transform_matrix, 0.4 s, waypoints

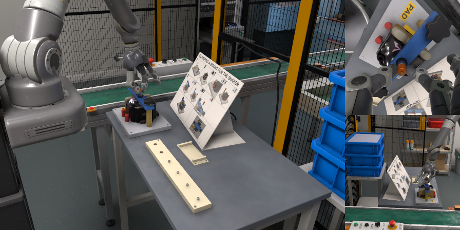R 489 321 957, 11 -9 -99, 86 51 5, 11, tips 0 -19 175, 30 95 176, 0 14 177, -30 99 175. Camera -8 -848 1489, 44 77 -46, 87 -49 1
matrix: -0.504 0.856 0.113 0.489 0.852 0.515 -0.092 0.321 -0.137 0.050 -0.989 0.957; gripper: 0.011; thumb: 0.000 -0.019 0.175; index: 0.030 0.095 0.176; middle: 0.000 0.014 0.177; ring: -0.030 0.099 0.175

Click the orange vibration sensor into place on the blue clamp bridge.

matrix: -0.506 0.855 0.113 0.489 0.852 0.516 -0.092 0.321 -0.137 0.050 -0.989 0.948; gripper: 0.000; thumb: 0.000 0.002 0.165; middle: 0.000 -0.019 0.159
